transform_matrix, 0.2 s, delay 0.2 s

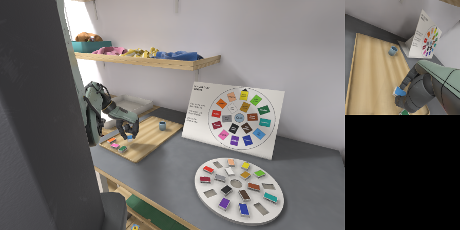R 549 -39 50, 0 0 -100, 10 -99 0, 9, tips 20 35 148, 21 74 150, 8 52 81, -13 49 72. Base. Camera -204 -163 484, 91 -10 -40, -11 -99 0
matrix: 0.995 0.104 0.001 0.549 0.104 -0.995 0.000 -0.039 0.001 0.000 -1.000 0.050; gripper: 0.009; thumb: 0.020 0.035 0.148; index: 0.021 0.074 0.150; middle: 0.008 0.052 0.081; ring: -0.013 0.049 0.072
base: 0.000 0.000 0.000

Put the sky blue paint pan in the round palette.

matrix: 0.989 0.147 -0.012 0.497 0.147 -0.989 -0.003 -0.117 -0.012 0.001 -1.000 0.064; gripper: 0.000; thumb: 0.021 0.043 0.147; index: 0.022 0.066 0.148; middle: 0.008 0.053 0.077; ring: -0.013 0.050 0.069
